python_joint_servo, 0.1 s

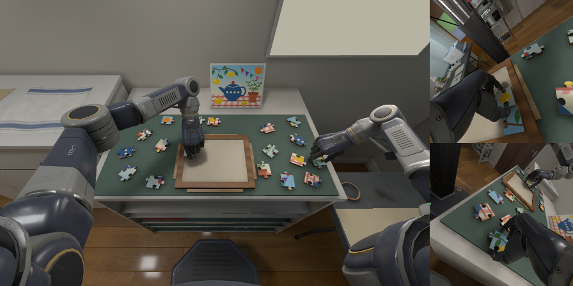R joints 67 68 -82 54 104 -95 -108, 443 -406 24, 0 3 -100, -8 100 3, 33, tips 15 14 125, 15 79 125, 6 44 74, -10 40 66, -21 39 59. L joints 10 76 -92 44 108 -107 -135, 475 92 45, -3 0 -100, 99 13 -3, 27, tips 14 -17 124, 15 -75 125, 6 -44 68, -10 -42 60, -22 -40 55. Torso joints 615. Base. Head 0 54. Camera 108 -2 606, 59 0 -81, 0 -100 0
right.servo_j([1.171, 1.181, -1.436, 0.943, 1.818, -1.664, -1.892])
right.gripper.move(0.033)
right.move_thumb(0.015, 0.014, 0.125)
right.move_index(0.015, 0.079, 0.125)
right.move_middle(0.006, 0.044, 0.074)
right.move_ring(-0.010, 0.040, 0.066)
right.move_little(-0.021, 0.039, 0.059)
left.servo_j([0.175, 1.334, -1.606, 0.774, 1.889, -1.876, -2.364])
left.gripper.move(0.027)
left.move_thumb(0.014, -0.017, 0.124)
left.move_index(0.015, -0.075, 0.125)
left.move_middle(0.006, -0.044, 0.068)
left.move_ring(-0.010, -0.042, 0.060)
left.move_little(-0.022, -0.040, 0.055)
torso.move(0.615)
base.move(0.000, 0.000, 0.000)
head.move(-0.002, 0.943)

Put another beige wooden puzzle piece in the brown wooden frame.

right.gripper.move(0.026)
right.move_thumb(0.015, 0.019, 0.124)
right.move_index(0.015, 0.074, 0.125)
left.gripper.move(0.024)
left.move_thumb(0.015, -0.018, 0.124)
left.move_index(0.015, -0.074, 0.125)
left.move_middle(0.006, -0.044, 0.069)
left.move_ring(-0.010, -0.041, 0.061)
left.move_little(-0.021, -0.040, 0.055)
